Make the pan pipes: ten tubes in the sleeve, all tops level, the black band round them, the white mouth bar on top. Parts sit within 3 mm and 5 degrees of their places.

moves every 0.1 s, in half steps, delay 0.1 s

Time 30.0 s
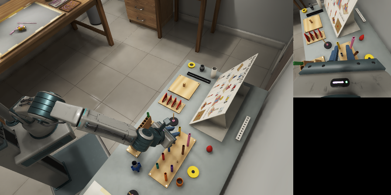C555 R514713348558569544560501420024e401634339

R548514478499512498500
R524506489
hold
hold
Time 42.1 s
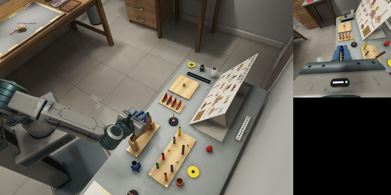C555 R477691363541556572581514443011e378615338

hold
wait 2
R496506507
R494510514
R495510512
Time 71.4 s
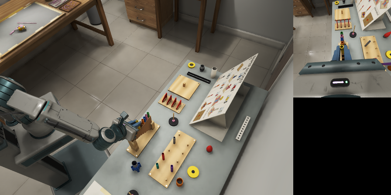C555 R468709360543566561581501441011e377613340

R500540500
R498520501
R500508500
hold
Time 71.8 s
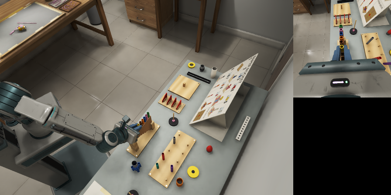C555 R468716360543567560581500442011e380617337

hold
hold
hold
hold
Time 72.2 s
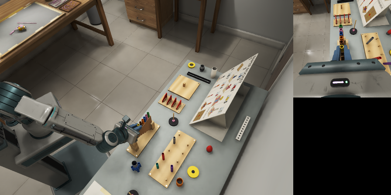C555 R468716360543567560581500442011e380617337

hold
hold
hold
hold
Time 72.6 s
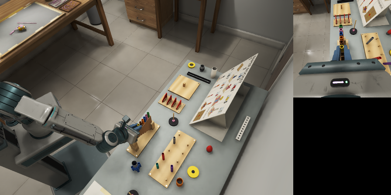C555 R468716360543567560581500442011e380617337

hold
R500500500500500500513
hold
hold
hold
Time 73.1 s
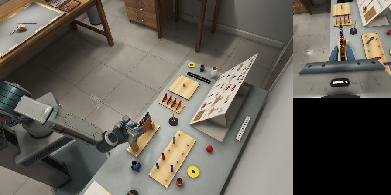C555 R468716360543567560581500442024e380617337

R494492495
R487472485
R483454470
R481444456500502500500
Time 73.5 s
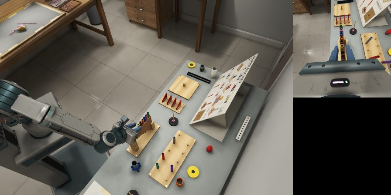C555 R467712358543567560581500442024e378615338

R496460443500508500500
R527498436500514500500e505516474
R555534430500520500500
R565548429502522499500
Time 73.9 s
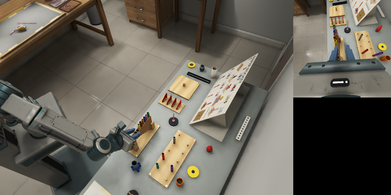C555 R469708346548567557577500436024e375614337

R564546433500522500500
R562546434500522500500
R564548433499522498500
R563548431499524498500
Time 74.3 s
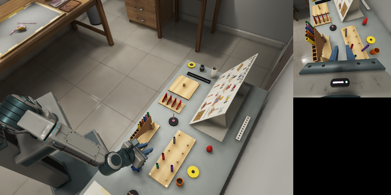C555 R483718331556567549566501424024e384624329

R562546434500524500500
R561544436500522500500
R552540443499518498500
R538530460499514498500
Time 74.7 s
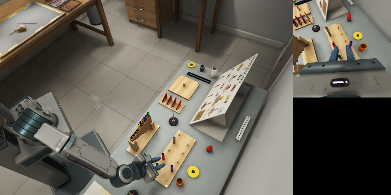C555 R496727317563567540553501415024e392636324

R522516477500510500500
R510504491
hold
hold
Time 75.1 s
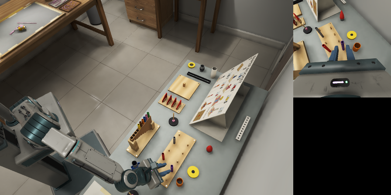C555 R500731313565567536548501412024e396642323

R500500500
R505506503
R517516510
R527526513
R529528514
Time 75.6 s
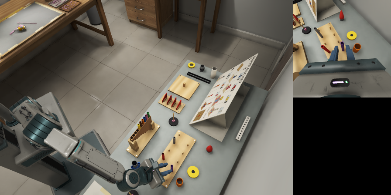C555 R502733314565566536548501412024e397643323

R522520510
R512510505
hold
hold
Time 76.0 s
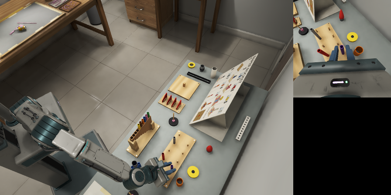C555 R506737316565567536548501412024e401648323

R498500501499500498493
hold
hold
R501498502500500500493
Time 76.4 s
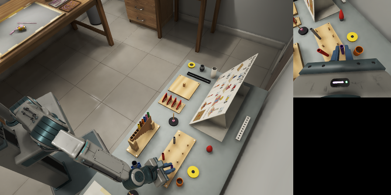C555 R506737316566566536548500412017e401648323

hold
R500500500500500500496
R500500500
R500500500500500500496
hold
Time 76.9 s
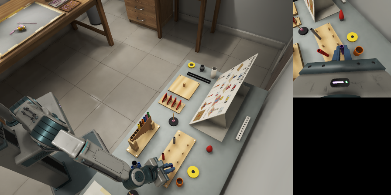C555 R506737316566566536548500412011e401648323

hold
R500472500
R499444502
R492420509501498502500
R482414518502494501500
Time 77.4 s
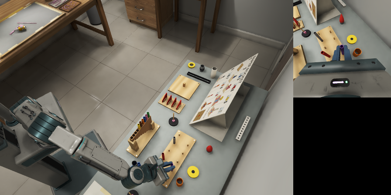C555 R506729316566566536548500412011e400644325

R461422536506484500500
R437440556510476499500
R427450565514474498500e451452498
R426452567515472500500e452456499
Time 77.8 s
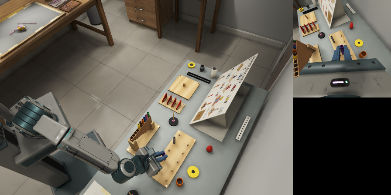C555 R496714325561564547558504419011e393633328

R424452568515472500500
R425452570513472500500
R425452570513472500500
R430458566512472499500
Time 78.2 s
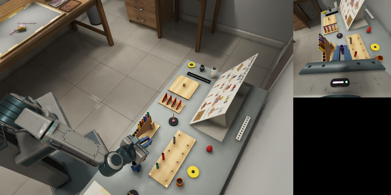C555 R480704339550559564573511432011e383623330

R441476555510480499500
R457494546506488500500
R471508538504494501500
R481514528
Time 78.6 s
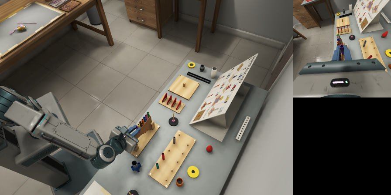C555 R469699350542554573581514443011e377617333

R491512513
R497504505
hold
hold
R499506504
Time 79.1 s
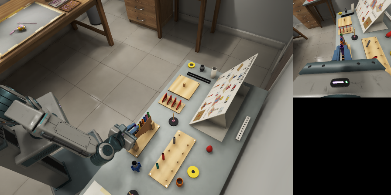C555 R467701353541554573581515443011e377616334

R498512507
R498514507
R499510502
R501506498
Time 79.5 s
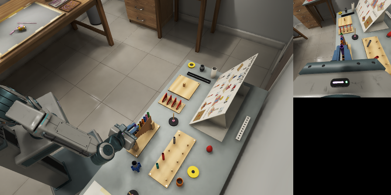C555 R467703354542554573581515443011e377617333

R503506495498500499500
R501506502491500498500
R497506511482500497500
hold
